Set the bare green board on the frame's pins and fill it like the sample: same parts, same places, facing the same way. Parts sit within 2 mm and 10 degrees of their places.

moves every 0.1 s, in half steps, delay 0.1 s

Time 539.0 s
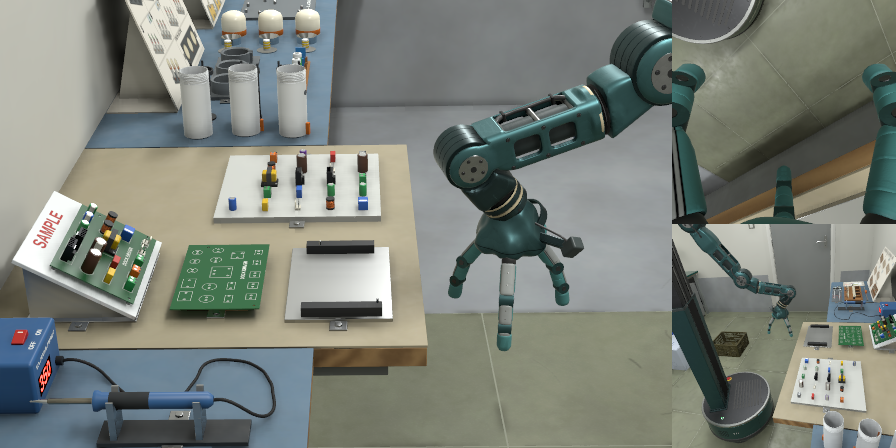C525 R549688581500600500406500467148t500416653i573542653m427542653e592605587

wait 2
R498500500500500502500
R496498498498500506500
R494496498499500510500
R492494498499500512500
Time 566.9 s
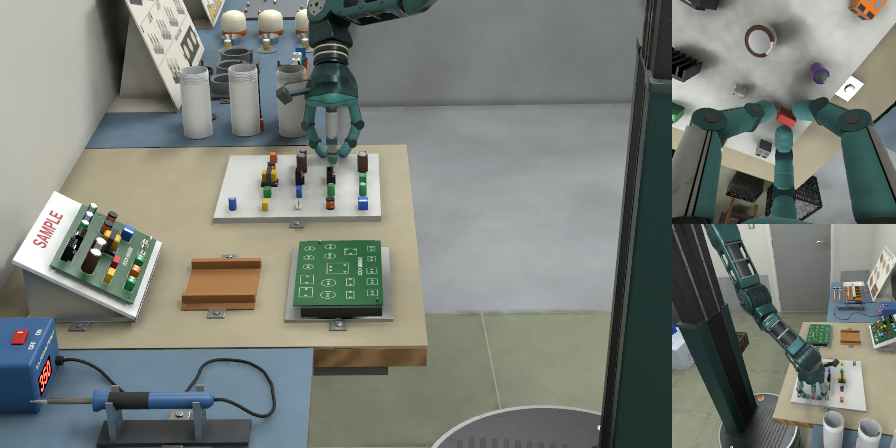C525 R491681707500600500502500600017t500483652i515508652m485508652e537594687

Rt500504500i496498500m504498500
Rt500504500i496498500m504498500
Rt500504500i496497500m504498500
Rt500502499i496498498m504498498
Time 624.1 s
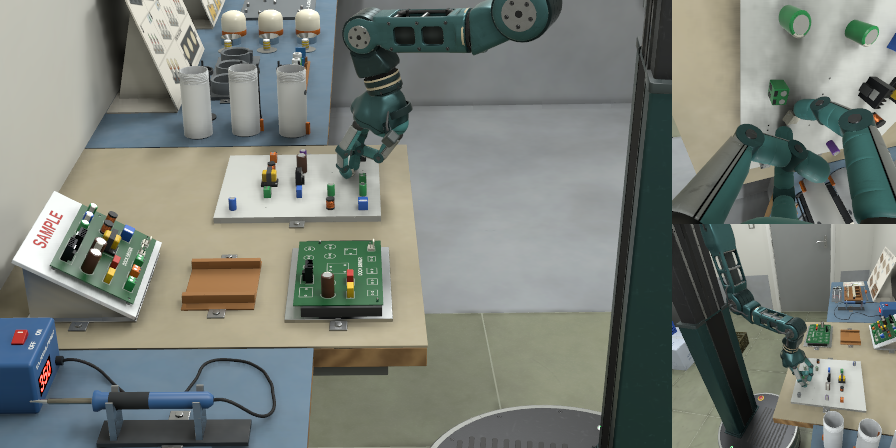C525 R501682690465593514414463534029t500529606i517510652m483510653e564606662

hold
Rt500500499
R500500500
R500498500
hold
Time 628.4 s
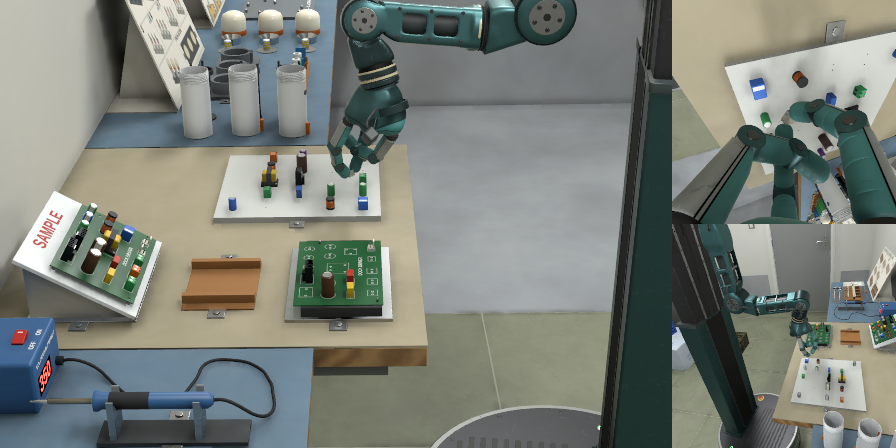C525 R499669655474594521430467563023t500529605i513508652m486508652e566606658

R494500418498542494500
R494500418498542496500
R494500418498542496500
R496500418500542498500
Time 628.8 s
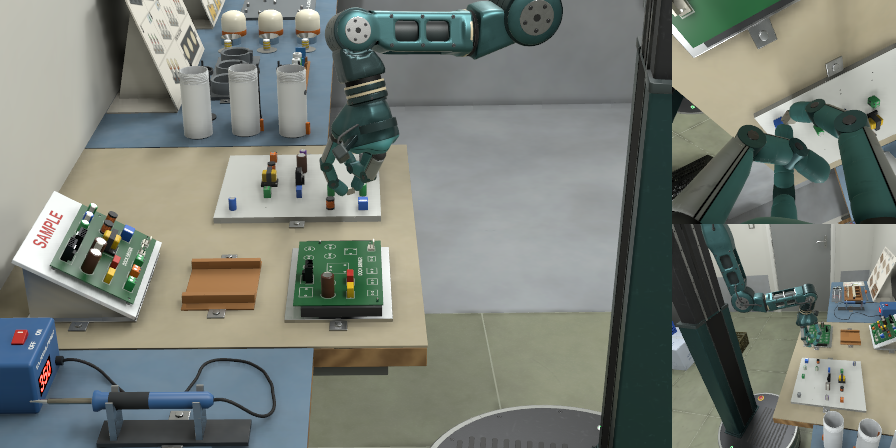C525 R498669637485595526451470582023t500529605i513508652m486508652e560606655

R496498418502542498500
R496500418502540500500
R494500418502538500500
R495500414502536500500
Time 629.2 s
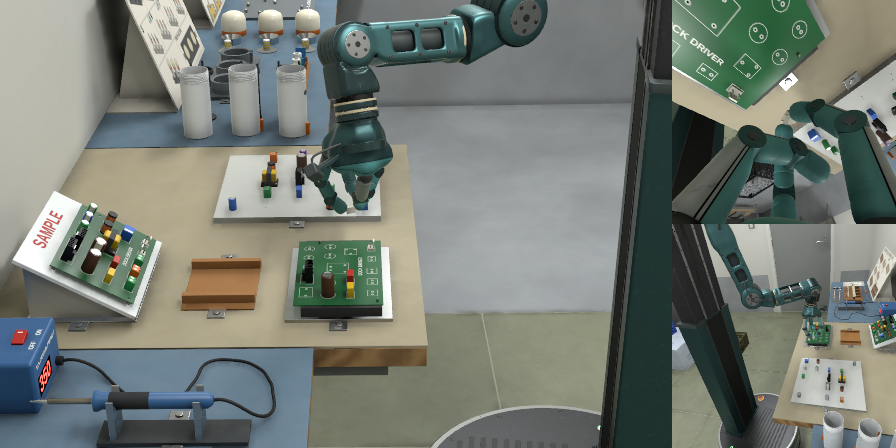C525 R497669619495595531477468592023t500529605i513508652m486508652e553604648

R495500412504532500500
R495500410504528502500
R495500410502522502500
R498504420502514500500
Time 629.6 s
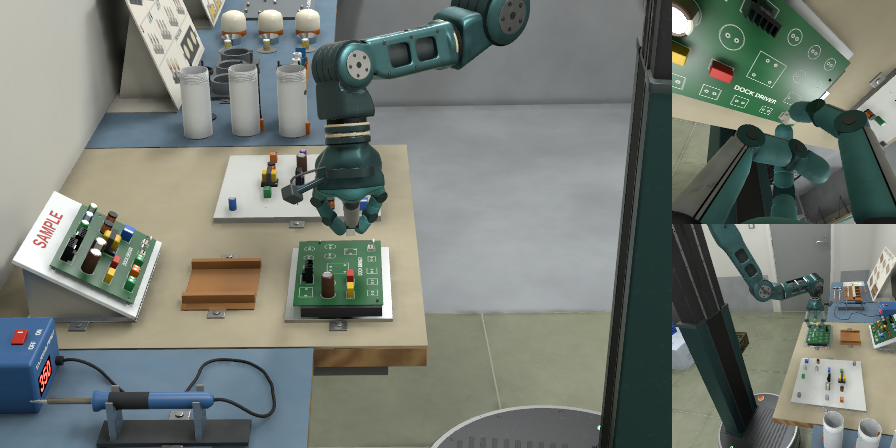C525 R496669600502594535499465594023t500529605i513508652m486508652e545599636

R496510434500508500500
R498518458
R499522480
R500516494
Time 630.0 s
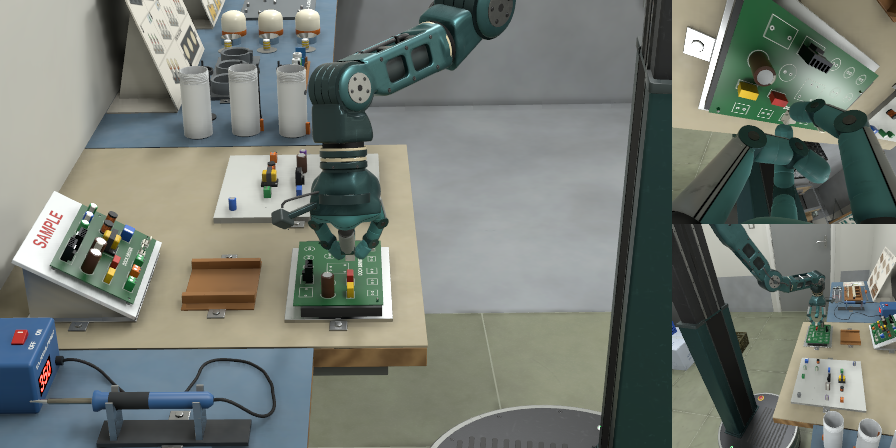C525 R496672588504593536504464593023t500529605i513508652m486508652e540595628

hold
hold
hold
R500504500
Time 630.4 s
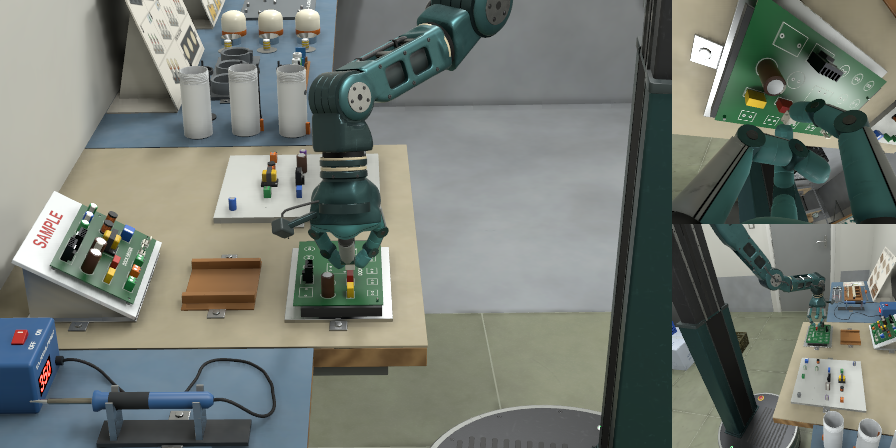C525 R496673588504594535503465594023t500529605i513508652m486508652e540595628

R500508498
R500508498500498500500
R500506500
hold
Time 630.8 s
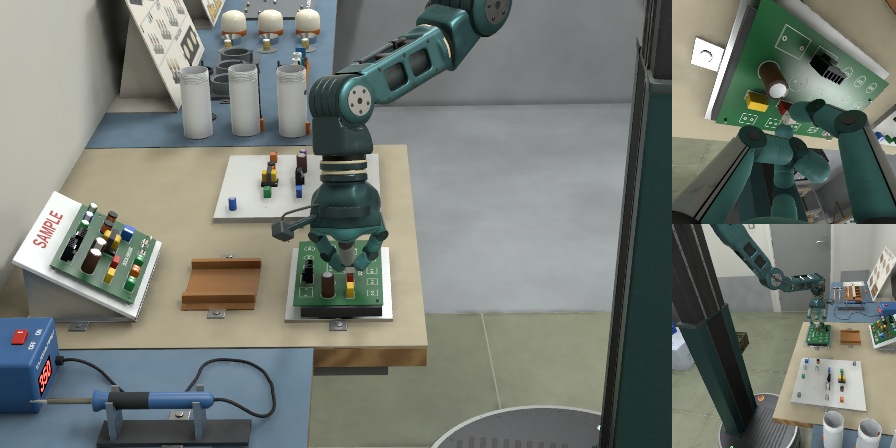C525 R496675587504594535503465594023t500529605i513508652m486508652e539594628

R500502500
hold
hold
hold
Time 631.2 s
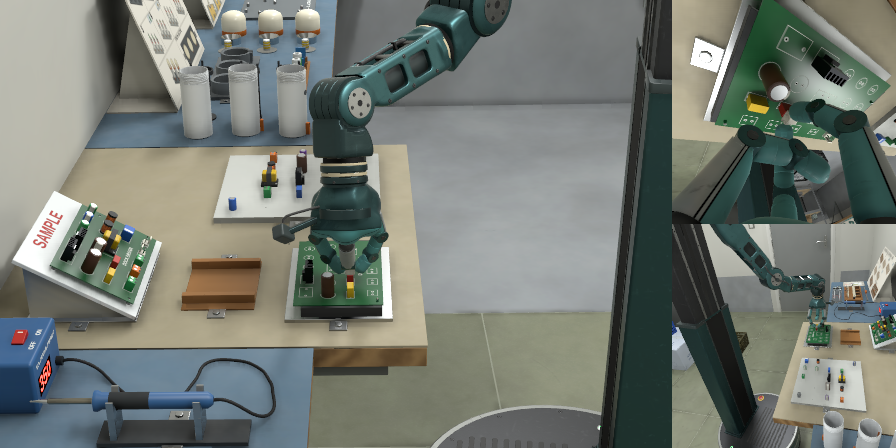C525 R496675587503594535503465594023t500529605i513508652m486508652e539594627

hold
hold
hold
hold
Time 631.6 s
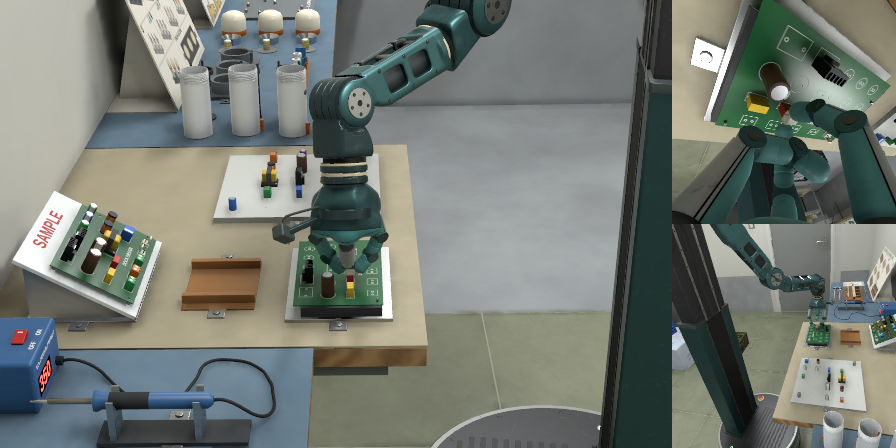C525 R496675587503594535503465594023t500529605i513508652m486508652e539594627

hold
hold
Rt500499500i502501500m498501500
hold
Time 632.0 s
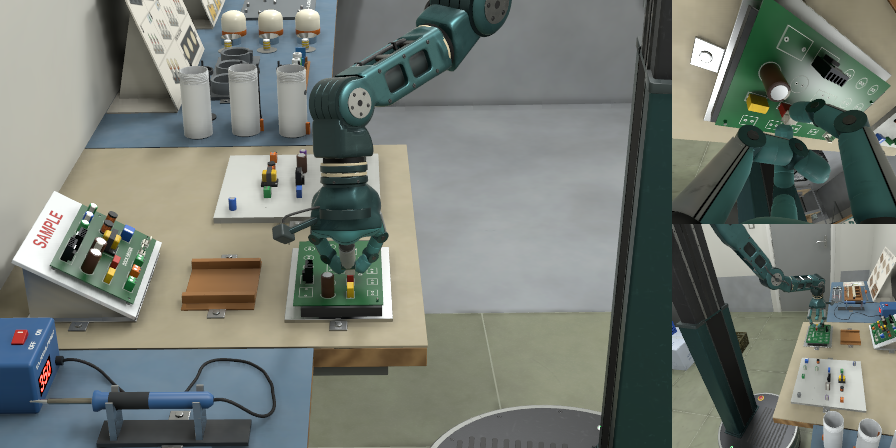C525 R496675587503594535503465594023t500529605i513508652m486508652e539594627

hold
Rt500501500i502501500m498501500
Rt500501501i502501500
hold
Ri501501501
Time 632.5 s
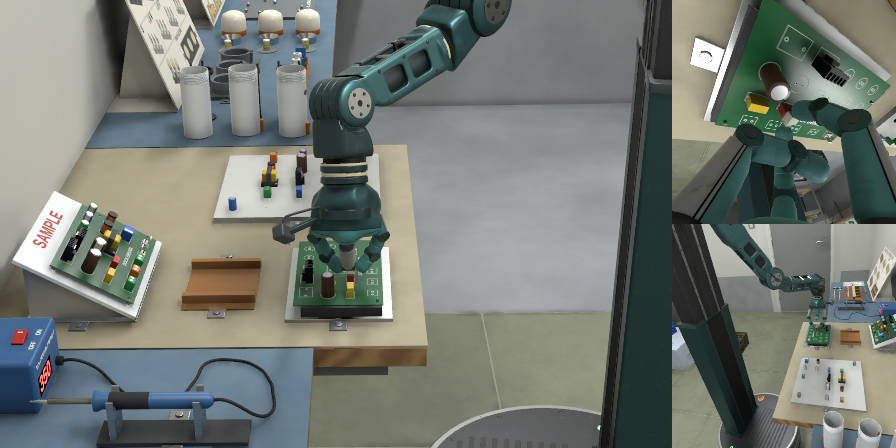C525 R496675587503594535503465594028t500529606i516509652m484509652e539594627

Rm499500501
hold
hold
R500484500t500500499
R500466500t500499500
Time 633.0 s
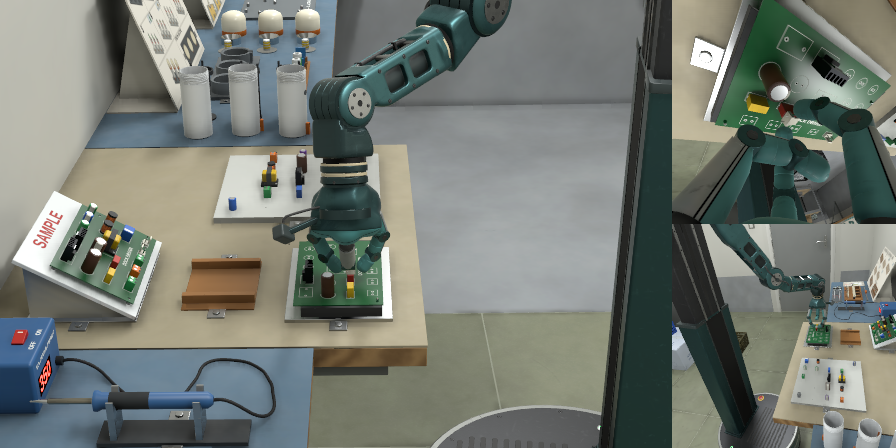C525 R496675587503594535503465594029t500530606i517510653m483510653e539594628

R500448502t500500501
R500438502t500500501
R500444500498500500500
R500458500490500501500t500500499
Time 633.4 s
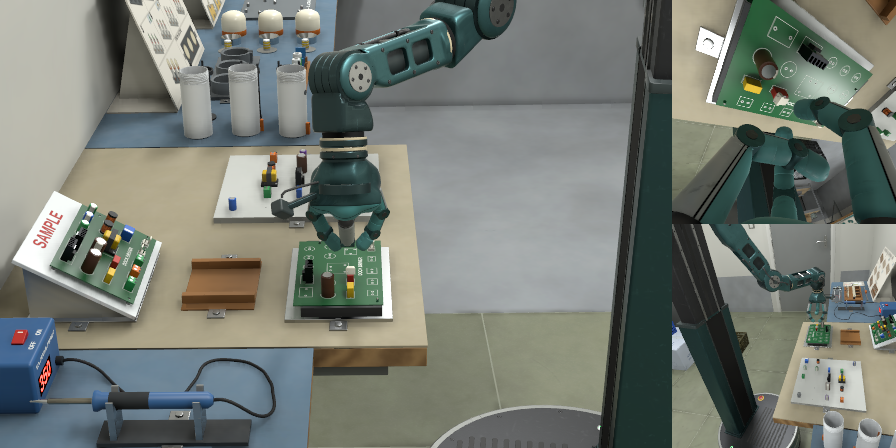C525 R496664587503594534503465594029t500529607i517510653m483510653e542596630

R500470502474500501500
R500478506458502500500
R501482510440502501500
R501482510426500504500t500500501
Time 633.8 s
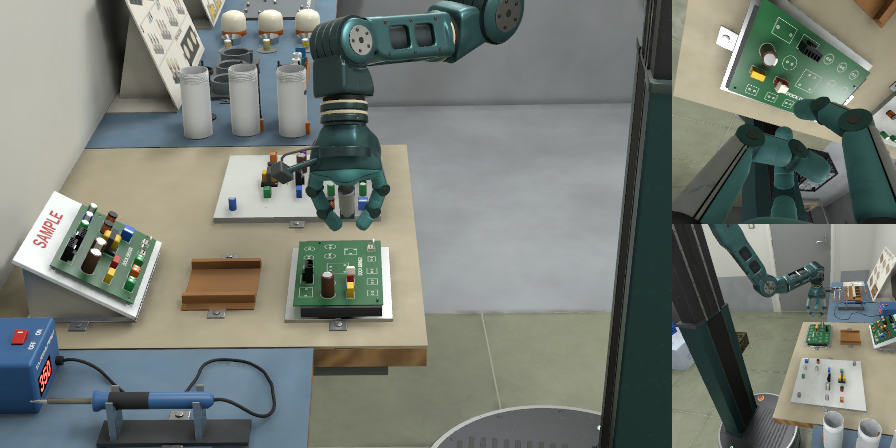C525 R496658587503599512503488599029t500529606i517510653m483510653e548602642

R503484510420500504500
R501486510420500504500
R501488510420502502500t500500499
R501490512422502502500
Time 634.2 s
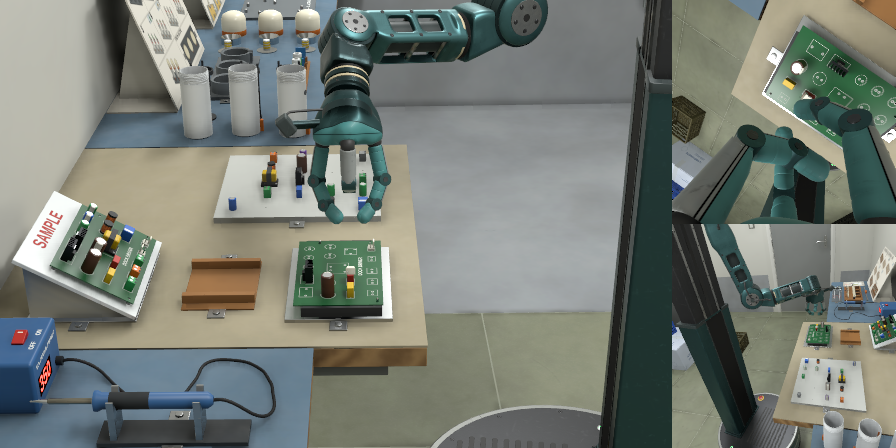C525 R496654588500590455503545589029t500529607i517510653m483510653e559606654

R499494514432502504500
R499498518444502503500
R499498518460502502500t500500501
R499500516474500501500
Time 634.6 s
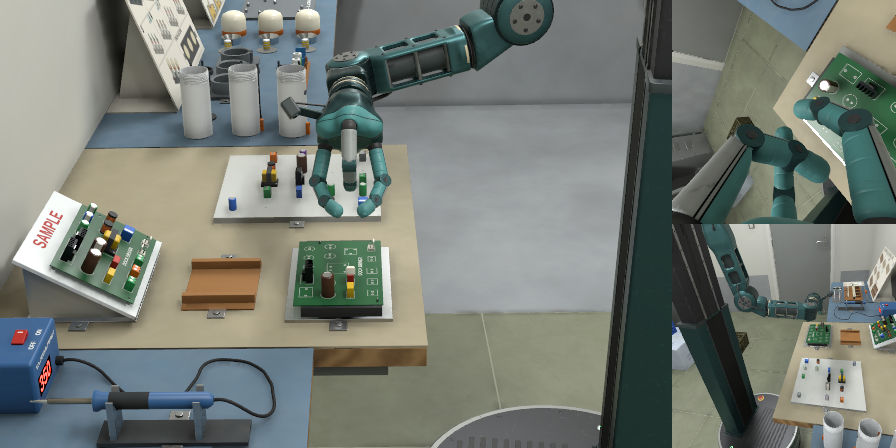C525 R496652590497560420502580560029t500529606i517510653m483510653e558606657

R500500508488500501500
Rt500500499
hold
hold
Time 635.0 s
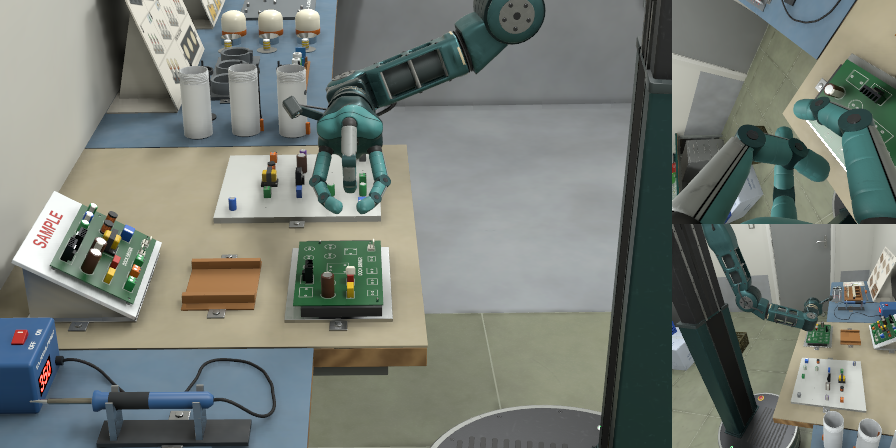C525 R496651592497553415502585553029t500529606i517510653m483510653e557605657

R500502502
R500510502t500500501e498510500
R500526500e498526500
R500542500e498538500
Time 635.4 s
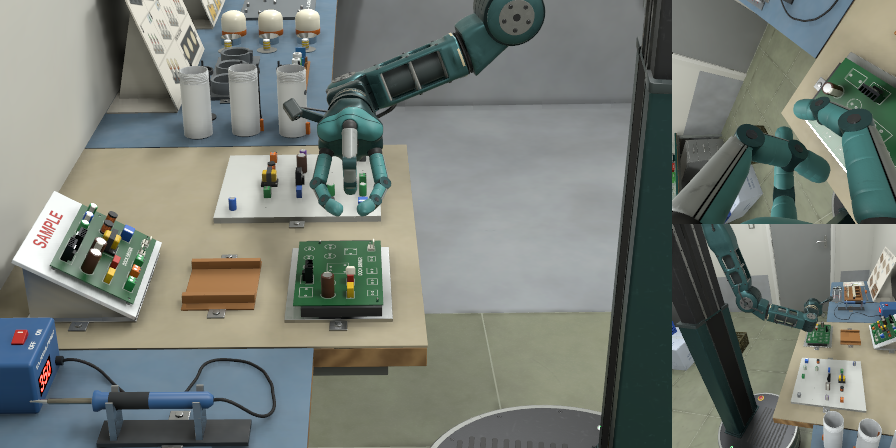C525 R496654592497553415502585553029t500529606i517510653m483510653e557608657

R500550500t500500499e494542498
R500550500e494540498
R498544500e496540500
R498538500t500500501e500542500
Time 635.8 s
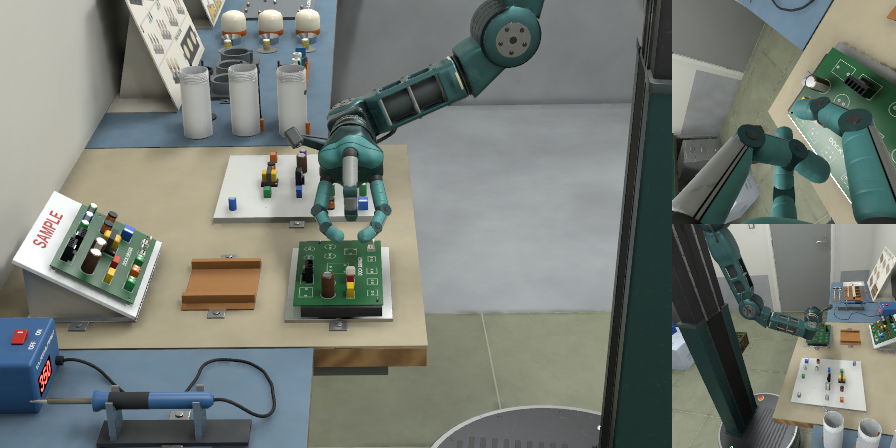C525 R496665592497553415502585553029t500529605i517510653m483510653e555616657

R500534500e504542500
R502528500e508542502
Re506526500
Rt500500499
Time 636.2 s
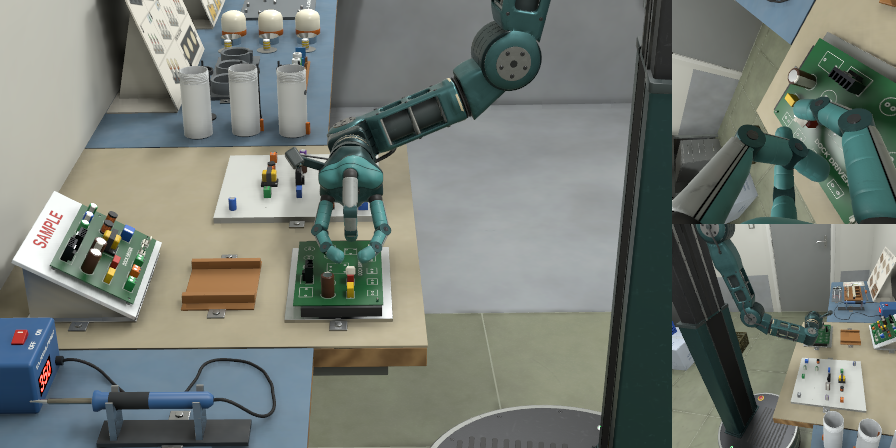C525 R496670592497553415502585553029t500529607i517510653m483510653e557624657

hold
hold
hold
R498510500500498500500t500500501
R496518500500496500500
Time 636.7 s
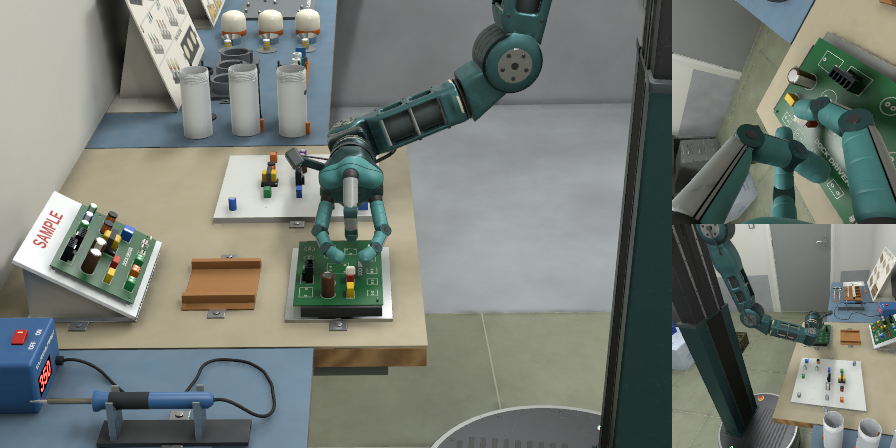C525 R496670592497553415502585553029t500530606i517510653m483510653e556624657

R496518500500496500500
R498516500
R500512500
R500508500
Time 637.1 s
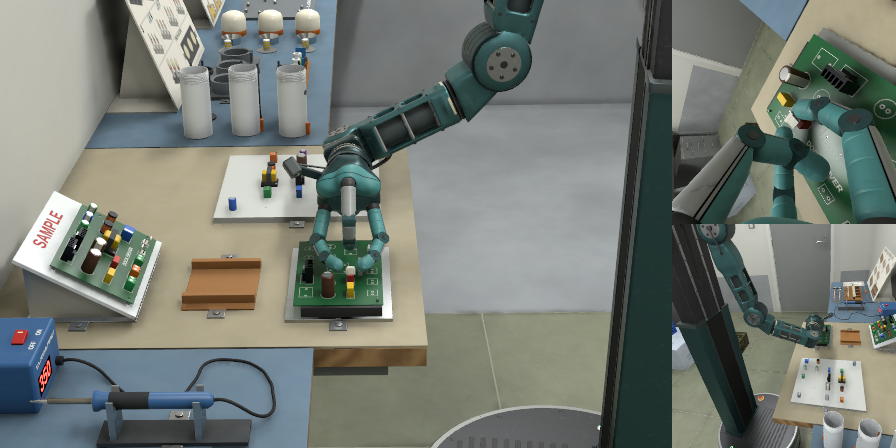C525 R496674592499553415501585553029t500530606i517510653m483510653e552623656

hold
hold
hold
Ri498499500m502499500
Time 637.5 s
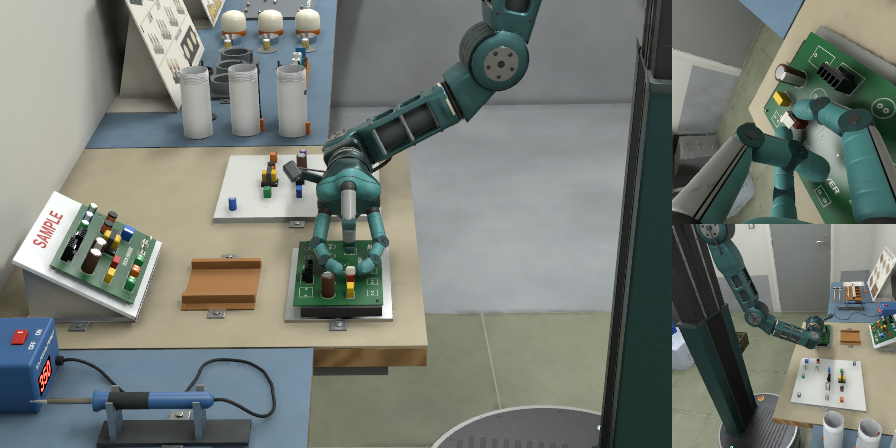C525 R496675592499553415501585553029t500530607i517510653m483510653e552623656

Rm503499499
Ri498499499
Rt500500499i497498499m503498499
Rt500499500
Rt500500501
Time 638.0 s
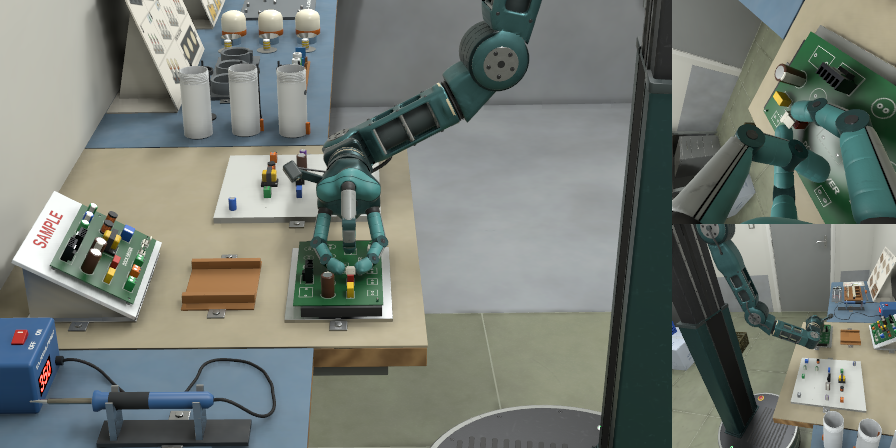C525 R496675592499553415501585553024t500529606i514508652m486508652e552623656

Ri498499499m502499499
Ri498499499m502499499
Rt500500499i498499499m502499499
Ri498499500m502499500
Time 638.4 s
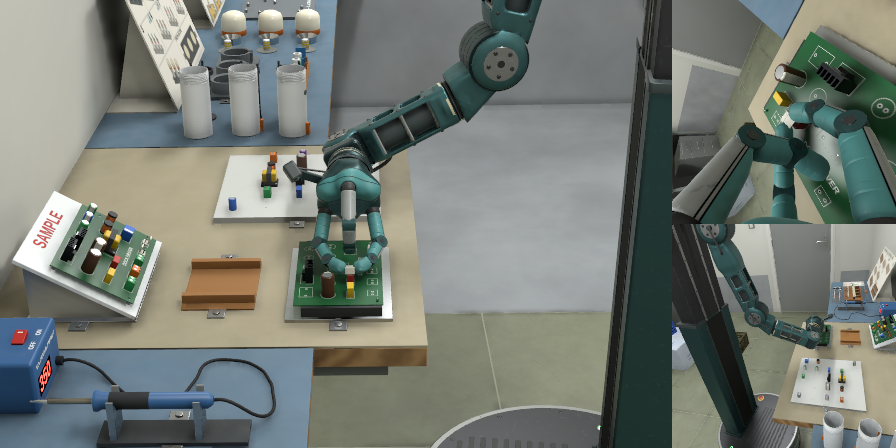C525 R496675592499553415501585553022t500530607i512507651m488507651e552623656

hold
hold
R500498500t500499501
R500494500
R500492500
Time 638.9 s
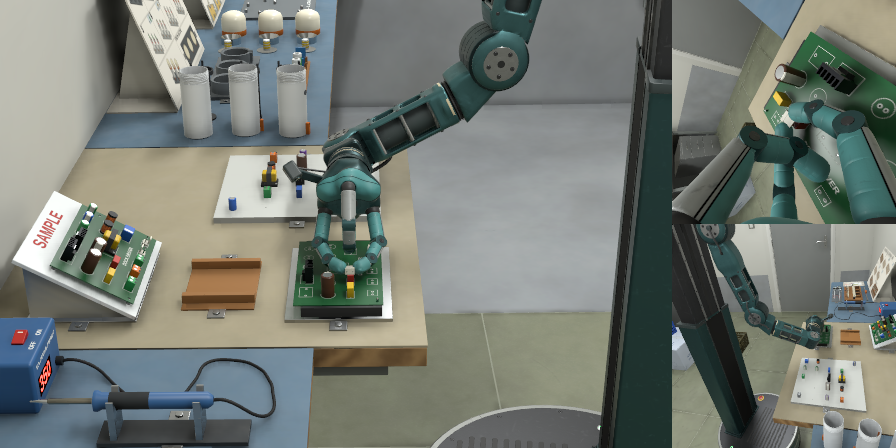C525 R496674592499553415501585553021t500529607i512507652m488507652e552623656

R500488500
R500486500
R500482500
R500482500
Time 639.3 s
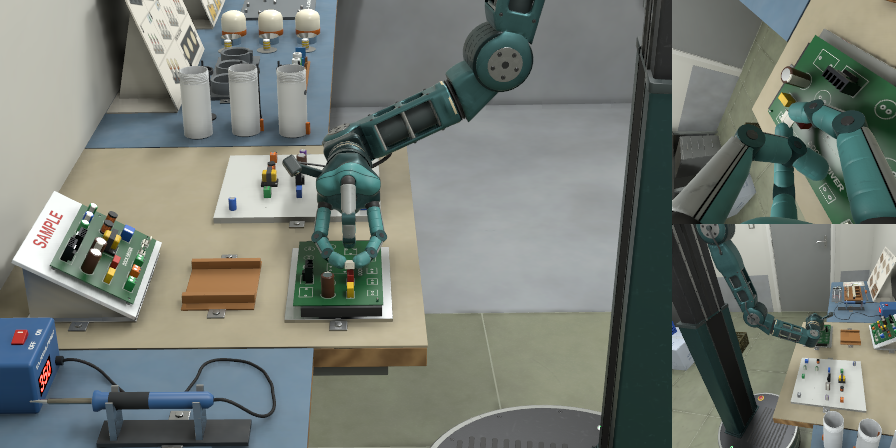C525 R496672592499553415501585553021t500528607i512507652m488507652e554624657

R500482500
hold
R500496500
hold
